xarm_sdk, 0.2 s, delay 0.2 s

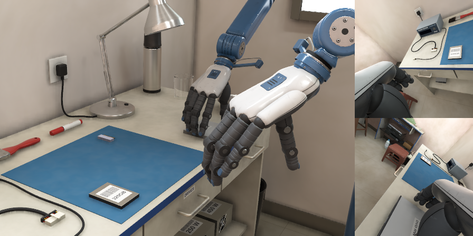R 373 -297 29, 3 3 -100, 75 67 4, 136, tips 21 -16 175, 30 149 177, 6 149 178, -18 150 173, -40 147 146. L 507 330 197, 0 0 -100, -100 0 0, 136, tips 21 15 175, 30 -148 177, 6 -149 178, -18 -150 173, -40 -147 146. Camera 830 1014 562, -23 -91 -35, -97 24 3
right.set_servo_cartesian([373.0, -296.8, 29.0, 177.8, -0.1, 131.7])
right.set_gripper_position(850)
right.move_thumb(21.3, -15.6, 175.2)
right.move_index(29.9, 148.5, 177.0)
right.move_middle(5.7, 149.2, 177.9)
right.move_ring(-17.8, 149.8, 172.7)
right.move_little(-39.9, 147.1, 145.8)
left.set_servo_cartesian([506.8, 329.7, 196.7, 179.8, 0.1, -90.0])
left.set_gripper_position(850)
left.move_thumb(21.4, 15.5, 175.3)
left.move_index(29.9, -148.5, 177.0)
left.move_middle(5.7, -149.0, 177.9)
left.move_ring(-17.8, -150.0, 172.6)
left.move_little(-39.9, -147.0, 145.9)

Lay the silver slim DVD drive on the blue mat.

right.set_servo_cartesian([372.8, -296.5, 19.6, 177.8, -0.1, 131.7])
right.move_thumb(21.2, -15.5, 175.3)
right.move_index(29.9, 148.4, 177.0)
right.move_middle(5.6, 149.1, 178.0)
right.move_ring(-17.8, 149.7, 172.7)
right.move_little(-39.9, 147.0, 145.9)
left.set_servo_cartesian([506.8, 329.7, 196.7, 179.9, 0.1, -90.0])
